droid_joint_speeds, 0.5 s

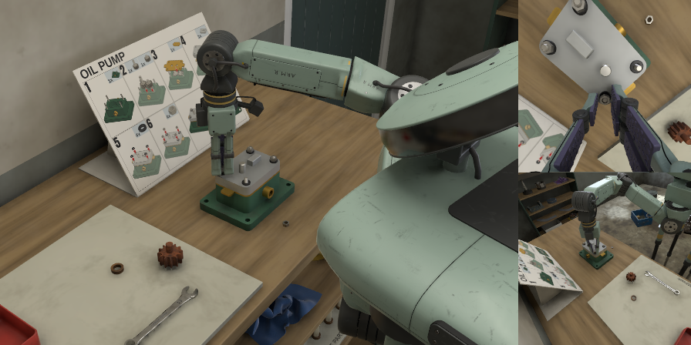R joints 63 119 -80 95 -60 97 160, 704 -73 112, 0 0 -100, -84 55 0, 19. Torso joints 581. Base. Camera -154 598 848, 61 -55 -57, -67 -75 1

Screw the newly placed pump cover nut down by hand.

[-0.06, -0.24, 0.20, 0.00, -0.20, 0.21, -1.54, 0.84, 0.000, 0.000, 0.000, 0.000]
